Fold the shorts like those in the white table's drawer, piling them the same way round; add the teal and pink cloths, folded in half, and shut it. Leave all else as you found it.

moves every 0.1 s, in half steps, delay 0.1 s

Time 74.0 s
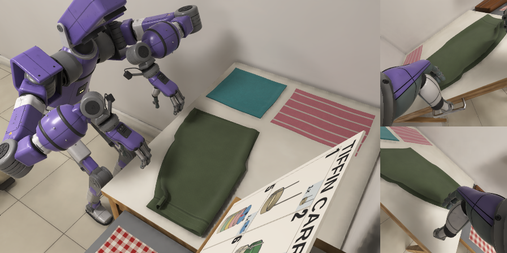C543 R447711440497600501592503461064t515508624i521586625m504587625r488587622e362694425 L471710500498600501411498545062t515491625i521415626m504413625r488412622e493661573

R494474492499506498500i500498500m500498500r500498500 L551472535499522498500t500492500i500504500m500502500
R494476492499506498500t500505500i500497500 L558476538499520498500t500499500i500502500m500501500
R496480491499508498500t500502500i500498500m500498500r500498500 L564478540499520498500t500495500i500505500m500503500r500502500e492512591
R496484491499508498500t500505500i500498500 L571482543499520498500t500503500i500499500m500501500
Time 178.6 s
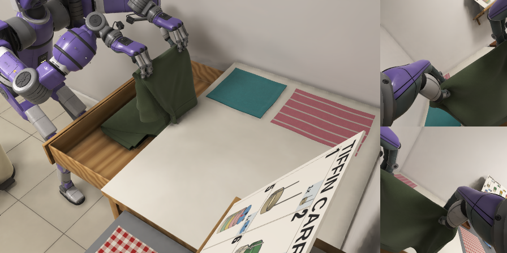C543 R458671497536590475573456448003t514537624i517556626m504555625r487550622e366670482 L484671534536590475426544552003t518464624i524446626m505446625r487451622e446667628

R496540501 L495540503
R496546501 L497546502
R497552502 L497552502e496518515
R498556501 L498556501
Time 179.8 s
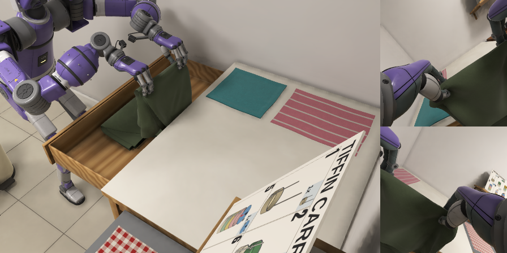C543 R457689498536590475573456448003t514537624i517556626m504555625r487550622e363681480 L483689534536590475426544552003t518464624i524446626m505446625r487451622e445676633

hold
hold
hold
hold
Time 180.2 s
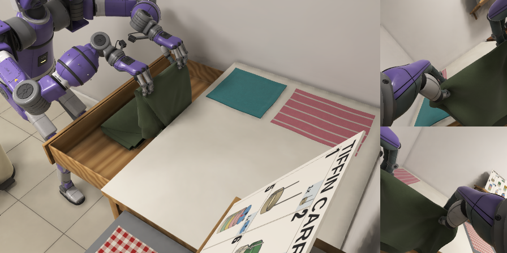C543 R457688498536590475573456448003t514537624i517556626m504555625r487550622e363681480 L483689534536590475426544552003t518464624i524446626m505446625r487451622e445676633

hold
hold
hold
hold
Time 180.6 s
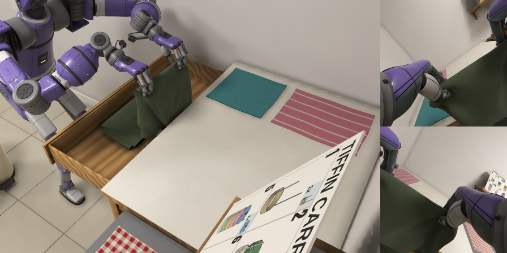C543 R457688498536590475573456448003t514537624i517556626m504555625r487550622e363681480 L483689534536590475426544552003t518464624i524446626m505446625r487451622e445676633

hold
hold
hold
hold
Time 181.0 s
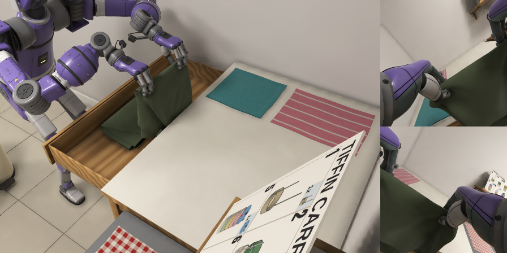C543 R457688498536590475573456448003t514537624i517556626m504555625r487550622e363681480 L483689534536590475426544552003t518464624i524446626m505446625r487451622e445676633

hold
hold
hold
hold
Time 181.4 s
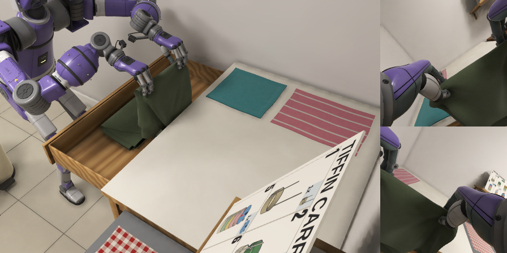C543 R457688498536590475573456448003t514537624i517556626m504555625r487550622e363681480 L483689534536590475426544552003t518464624i524446626m505446625r487451622e445676633

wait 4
R493512505 L493512505
R489526508501500502500 L487524509501500502500
R482534510 L482532513
R482532513501500502500 L480532514501500502500
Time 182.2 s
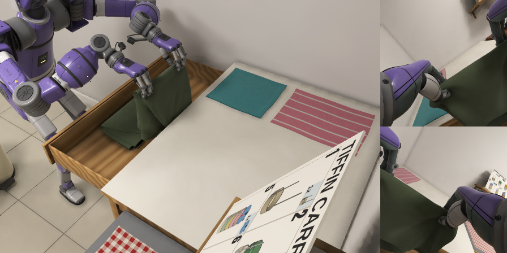C543 R455692499535590475574457448003t514537624i517556626m504555625r487550622e362682480 L481692535535590475426543552003t518464624i524446626m505446625r487451622e445677634

R479532515502500503500 L479534515502500503500
R479530515 L482532515
R478532513 L479532515
R477532516502500503500e488516496 L477532516502500503500
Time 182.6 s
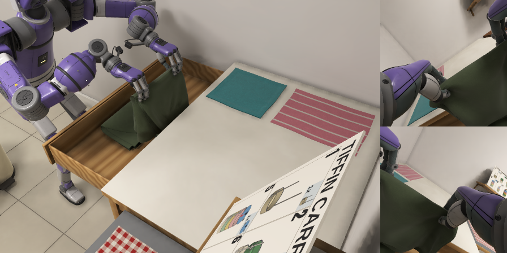C543 R451699502534591476574458448003t514537624i517556626m504555625r487550622e360687480 L477699538534591476426542552003t518464624i524446626m505446625r487451622e443679637

R475532517503500505500e490512497 L475530517
R475532517503500505500e493512500 L475532517503500505500
R474534518503500505500 L474532518503500505500
R474532518503502505500 L472532520503500505500
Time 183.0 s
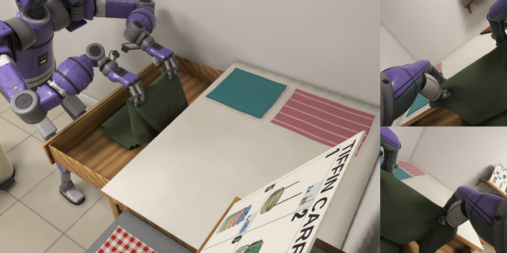C543 R446705505532592478575461447003t514537624i517556626m504555625r487550622e357690480 L472706542532592478424539553003t518464624i524446626m505446625r487451622e442682641

R469534519502500506500 L471534521503500505500e493500522
R469532522502500506500 L470534523505500507500
R469532522503500505500 L469530522505500507500
R467534523503500505500 L466534524505500507500
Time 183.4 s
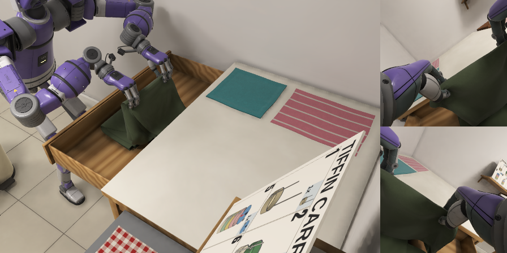C543 R440711509529593479577464446003t514537624i517556626m504555625r487550622e355694480 L466712546529593480423536554003t518464624i524446626m505446625r487451622e440682645

R464534525505500507500 L466534524503500505500
R467530523 L467530523503500505500
R479520515502502503500 L479520515
Re500496497 L492506506
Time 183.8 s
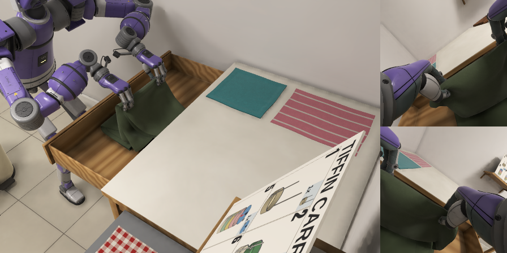C543 R432719515526595482578469446003t514537624i517556626m504555625r487550622e353699481 L458719551525595482422531555003t518464624i524446626m505446625r487451622e438684648

hold
hold
hold
hold
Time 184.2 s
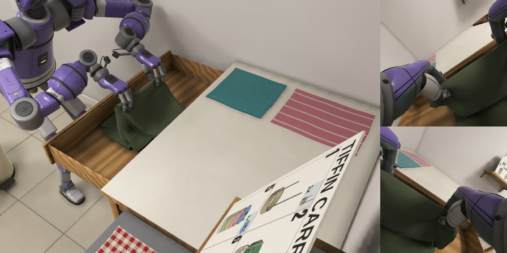C543 R432719515525595482577469445003t514537624i517556626m504555625r487550622e353698480 L458720552525595483422531555003t518464624i524446626m505446625r487451622e438684649

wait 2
R497502502 L498502501
R487512509502500503500 L487512509501500502500
R475522517503500505500 L475522517503500505500
R471526521503500505500 L471526521503500505500
R471526521503500505500 L472526522503500505500
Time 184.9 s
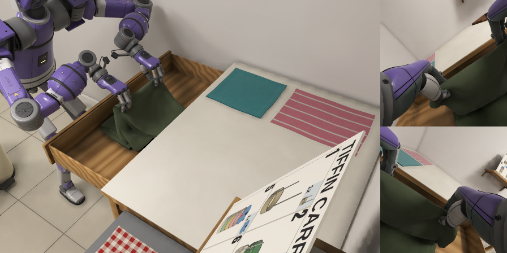C543 R430722517524596483578471445003t514537624i517556626m504555625r487550622e352700481 L456722553524596484422529555003t518464624i524446626m505446625r487451622e437685650

R472528520503500505500 L472526520503500505500
R472528520505500507500 L472528520505500507500
R473526517505500507500 L474526518505500507500
R475524517503500505500 L475524517505500507500
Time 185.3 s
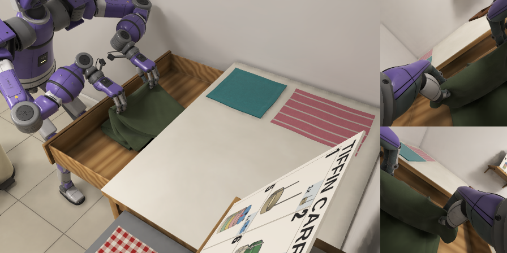C543 R424728521520597486579475444003t514537624i517556626m504555625r487550622e350704482 L450728558520597486421525556003t518464624i524446626m505446625r487451622e435686653

R477524516502500506500 L477524516503500505500
R477524516503500508500 L477524516503500505500
R479524515505500507500e494508502 L477526516505500507500e497498510
R479524515503500505500 L480524514505500507500
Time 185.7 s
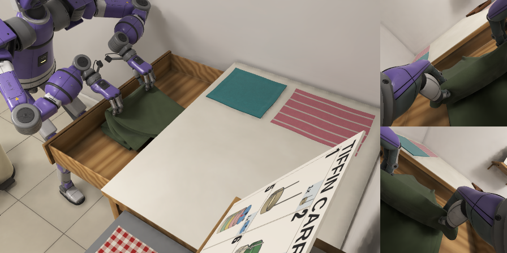C543 R419733524516598488580480444003t514537624i517556626m504555625r487550622e348707484 L445733561517598489420520556003t518464624i524446626m505446625r487451622e434688655

R482524513503500505500 L482522513
R482524513503500505500 L482522513502500503500
R484522512 L482522513502500503500
R482522510502500503500 L484522512503500505500
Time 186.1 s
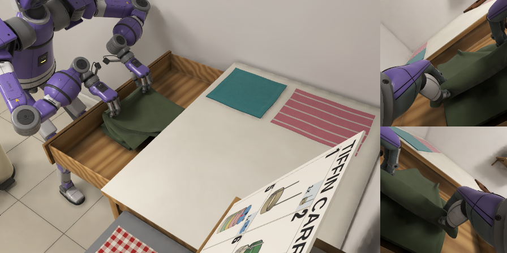C543 R415738527513599491581484443003t514537624i517556626m504555625r487550622e346709484 L440738564514599491419516557003t518464624i524446626m505446625r487451622e433688656

R484520512 L484522512
R485520510502502503500 L484522512502500503500
R485520510502502503500 L486520512502500503500
R487520509503500505500 L488520511502500506500
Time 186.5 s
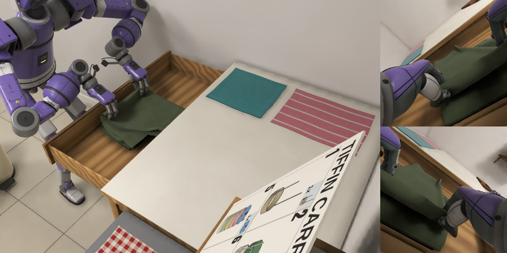C543 R411742530511599492581486443003t514537624i517556626m504555625r487550622e344712485 L437743566511599492419514557003t518464624i524446626m505446625r487451622e432689657

R489520508 L489518508
R490520507502500503500 L490518507502500503500
R493512505 L493512505
hold
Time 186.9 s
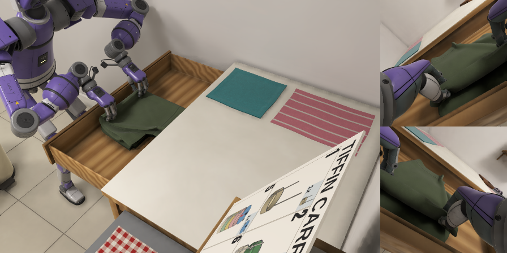C543 R409746531509599494581489443003t514537624i517556626m504555625r487550622e343714486 L435747568509599494419511557003t518464624i524446626m505447625r487451622e431690658

hold
hold
R500500500t504529487i503481492m501492496r500499499 L502500499t501470487i496516493m500508496r500500499
R502502499501500502500t503517494i503488496m501496498r500503499e504494495 L502500499501500502500t499482493i497508496m499503498r500496499
R503502498t502503499i503499499m500502500r500507500 L502500499t498496499i497499499m499497500r500493500
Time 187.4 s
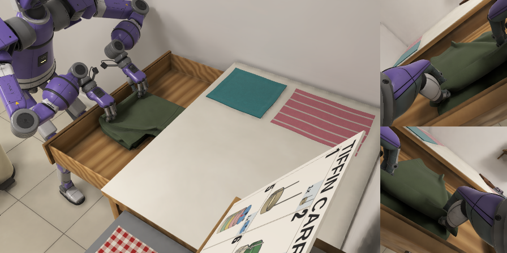C543 R408747532509599494581489443003t514537624i517556626m504555625r487550622e342714486 L434747568508599494418510557003t518465624i524446626m505446625r487451622e431691658

R503500498501500502500t501499500i502502499m500503500r501507500 L503500498501500502500t497499500i498497500m499496500r501493500
R503498498501500502500t500496500i502506499m500506500r501509500 L503502498501500502500t498504500i498494500m500493500r501492500
R503500498501500502500t500498500i502503500m500503500r500504500 L503500498501500502500t498501500i498496500m500496500r500495500
R503500498501500502500t500494500i502507500m500506500r500506500 L503500498501500502500t499505499i498493499m500494500r500493500
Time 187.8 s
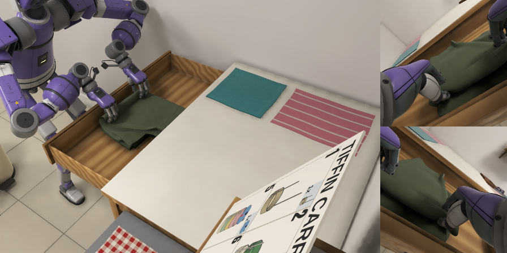C543 R409747531508600495581491443010t515534624i520559625m504559625r488558622e343713486 L435747568507600495418509557009t516466625i522441626m504441625r488443622e431691657

R503500498501500502500t500496500i500503500m500503500r500503500 L503500498t499503500i500497500m500498501r500497500
R505500497501500502500t500495500i499504500m500504500r500506500 L503500498501500502500t499507499i501496500m500496500r500494500
R505500497501500502500t500498500r500503500 L503498498
R503496498502500503500i500502500m500502500r500503500 L505496497502500503500t500505500m500497500
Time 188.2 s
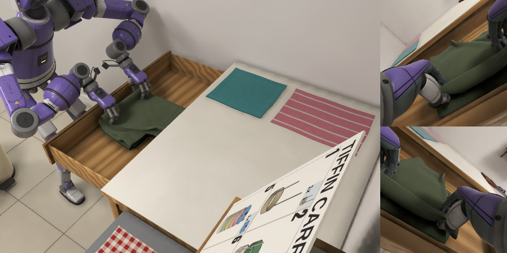C543 R410747531506600496582492443022t515528624i521564625m504564625r488565622e343713486 L435747567506600496418507557022t514472624i521435625m504436625r488435622e431691657

R503490498502500503500t500499500i500502500m500502500r500502500 L505492497502500503500i500498500r500498500
R503484498502500503500 L503484498502500503500t501499500i500499500
R503478498502500503500 L503476498502500503500t501498500i500499500m500499500
R503470498503500505500i500501500m500501500 L503470498503500505500
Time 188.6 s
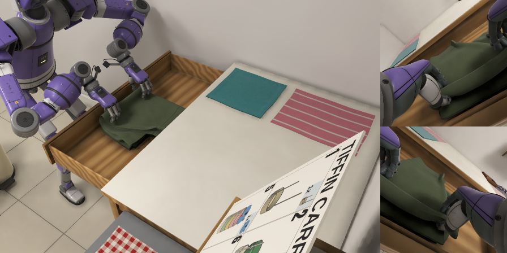C543 R410745530504600497582495443025t514527624i521567625m504567625r488567622e344712485 L436746567504600497418505557027t514476624i521433625m504434625r488433622e432690656

R505468497503500505500t501499500m500501500r500501500 L505468497503500505500i500499500m500499500r500499500
R507466495503500505500 L505468497503500505500e511480495
R507466495t500498500i500502500m500502500r500503500 L507466495t500502500i500497500m500497500r500498500
R510466493501500502500t500498500m500502500 L510466493501500502500i500498500
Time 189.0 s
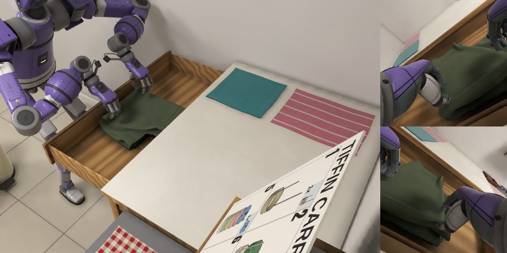C543 R411738530501600500582499443027t515526624i521567625m504568625r487568622e347710485 L437738566500600500418501557026t515474624i521432625m504433625r488432622e434687655

R513464491t500498500i500502500m500502500 L513464491t500503500i500497500m500497500r500497500
R518464487t500497500i500503500m500503500r500502500e520476493 L518464487i500498500m500498500
R523460484e521472492 L523460484t500503500i500497500m500498500r500497500
R528458480t500497500i500503500m500503500r500503500e520472493 L528458480t500503500i500497500m500497500r500497500
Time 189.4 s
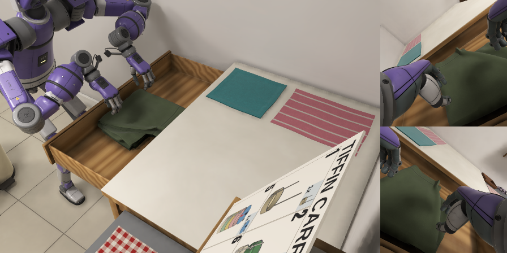C543 R413732528500600500582500443031t515524624i521570625m504570625r487571622e350707484 L439732565500600500418500557032t515477624i521429625m504429625r488429622e436684653

R531456478e520470493 L533456477
R534454476t500496500i500503500m500503500r500503500e521452485 L534454476t500503500i500497500m500497500r500497500
R534454476t500497500e522438479 L534454476
R523470484e513452484 L523470484
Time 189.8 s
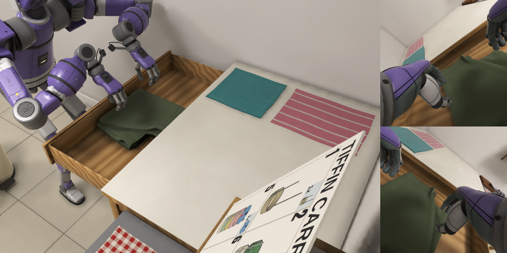C543 R421721523500600500582500443039t515520624i521574625m504574626r487574622e354699482 L447722560500600500418500557039t515480624i521426625m504426626r488425622e439681649

R508490494
hold
hold
R518492485500504500500i500501500m500501500r500501500 L522492482500504500500t500501500m500499500
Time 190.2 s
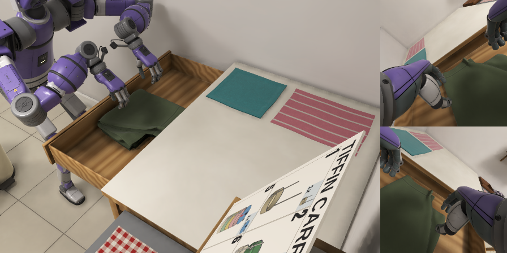C543 R423719522500600500582500443041t515519624i521575625m504575626r487575622e356693480 L449719558500600500418500557041t515481624i521425625m504425626r488424622e440680647

R537484469500508500500t500499500r500502500 L545484463500508500500i500499500r500499500
R548480461499508498500i500501500 L558480454499508498500
R550484460499508498500t500498500i500501500m500501500 L558484454499508498500t500501500i500499500m500499500
R548484461499508498500t500499500 L557484453499508498500e514492461
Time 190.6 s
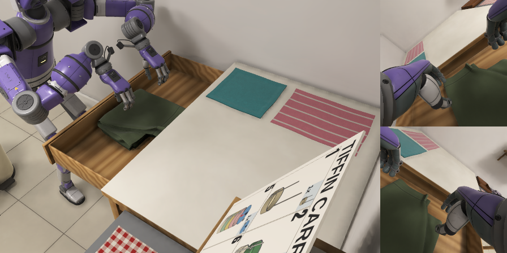C543 R430716515500600500579500439043t515518624i521576625m504576626r487577622e358691480 L458716551500600500421500561043t515482624i521424625m504424626r487424622e442680642

R548488461499508498500t500499500i500501500m500501500r500501500 L559486451499508498500t500502500i500499500r500499500
R552492459499508498500 L562490449499508498500
R553494460499508498500t500499500i500501500m500501500e517482507 L559496449499510498500m501499500
R553496460499510498500e520482511 L561498447498510497500
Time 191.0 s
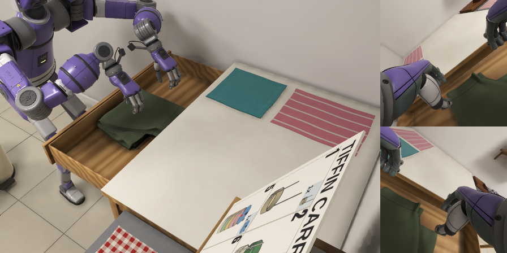C543 R439714508501600499576499435045t515517624i521577625m504577626r487577622e361688482 L468714542500600500424500565045t515483624i521423625m503423626r487423622e444679633

R553498460498510497500e522484514 L561500447498510497500i500499500m500499500r500499500
R554500459498510497500e524486517 L562500446499508498500
R555502456499510498500i500501500r500501500e525484519 L564502445499508498500
R555502456499510498500 L565504442498510497500
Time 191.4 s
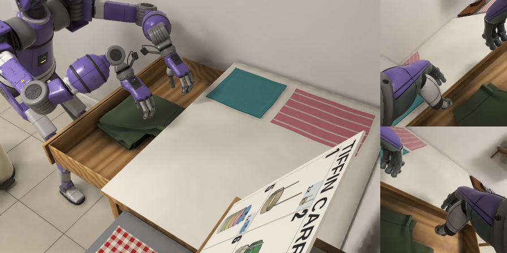C543 R452713499501600499570498429046t515516624i521577625m504577626r487578622e366684485 L483714530501600499429501571046t515484624i521422625m504422626r487422622e446679621

R556504458499510498500t500499500m500501500 L566504441498510497500t500501500m500499500r500499500
R558504457498510497500 L568504440497510500500
R554504459498510497500 L565504442499508498500
R536502475 L540504462498506497500
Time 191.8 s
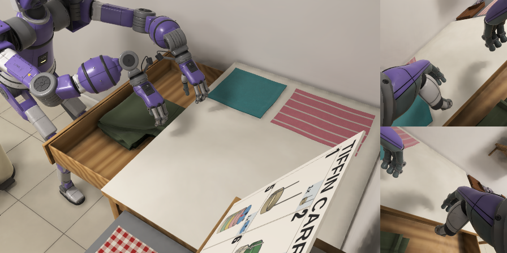C543 R464714490501600498565498424047t514516624i521578625m504578626r487579622e373681491 L497714517501600498435502576047t514484624i521422625m504422626r487421622e445677604

hold
R500500500
hold
L502502499
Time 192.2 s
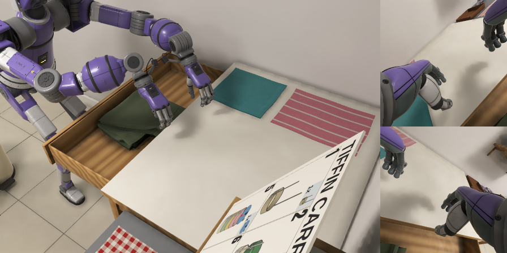C543 R467714487502600497564497423048t514516624i521578625m504578626r487579622e376679494 L500714514502600497436504577048t514485624i521422625m504421626r487421622e443676596

hold
R501500502 L500500500
R503502500
hold
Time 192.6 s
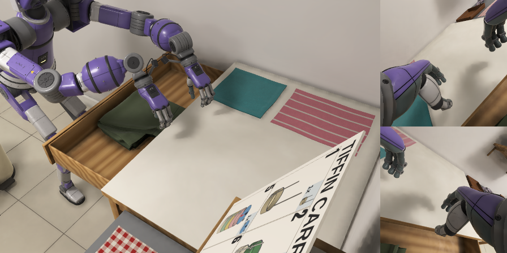C543 R467714487502600497564496423048t514516624i521578625m504578626r487579622e376679494 L500715514502600497436504577048t514485624i521422625m504421626r487421622e443676596

hold
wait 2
Le497514492
Le491530487
R500500500 Le488534484
